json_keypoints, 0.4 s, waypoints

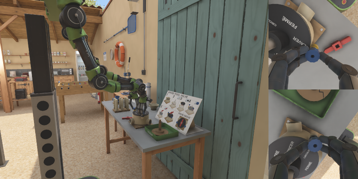R 578 -83 930, -8 -5 -100, -83 -55 9, 21, tips 0 -18 144, 12 20 145, -12 20 146. L 574 79 930, 4 -7 -100, -51 86 -9, 21, tips 0 20 145, 12 -18 146, -12 -18 146. Base. Camera 47 -1151 1329, 39 91 -17, 92 -39 -1
{"right": {"points": [587.5, -77.1, 1049.1, 595.3, -71.3, 927.8, 561.4, -93.7, 931.4], "thumb": [0.0, -17.5, 144.4], "index": [11.5, 20.2, 145.4], "middle": [-11.5, 20.5, 145.6]}, "left": {"points": [569.0, 87.8, 1049.9, 564.1, 96.4, 928.6, 584.6, 61.5, 932.1], "thumb": [0.0, 19.6, 144.6], "index": [11.5, -18.0, 146.4], "middle": [-11.5, -18.2, 146.4]}, "base": [0.0, 0.0, 0.000]}

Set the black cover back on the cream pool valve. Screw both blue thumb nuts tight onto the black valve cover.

{"right": {"points": [585.6, -75.9, 1049.6, 593.1, -67.6, 928.1, 561.2, -98.0, 932.1], "thumb": [0.0, -20.4, 144.6], "index": [11.5, 22.3, 145.8], "middle": [-11.5, 22.6, 145.9]}, "left": {"points": [568.9, 86.4, 1050.1, 561.4, 95.0, 928.7, 589.4, 61.9, 932.4], "thumb": [0.0, 21.9, 144.9], "index": [11.5, -20.2, 146.5], "middle": [-11.5, -20.4, 146.5]}, "base": [0.1, 0.0, 0.000]}
